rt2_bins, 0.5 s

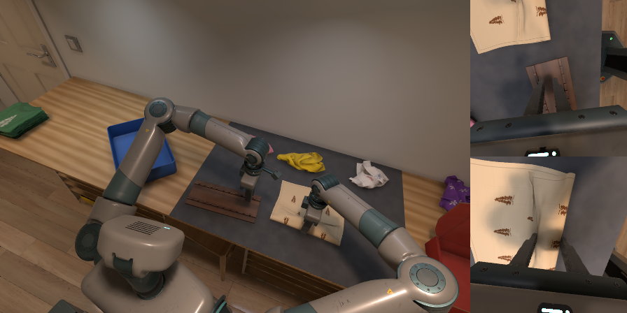R 557 -261 917, 0 1 -100, -99 -14 0, 55. L 513 -27 984, 0 1 -100, -99 -15 0, 20. Base. Camera -1 -242 1820, 59 33 -74, 52 -85 3

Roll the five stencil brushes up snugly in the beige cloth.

0 125 128 128 127 129 128 156 128 128 128 128 128 128 215 128 128 128
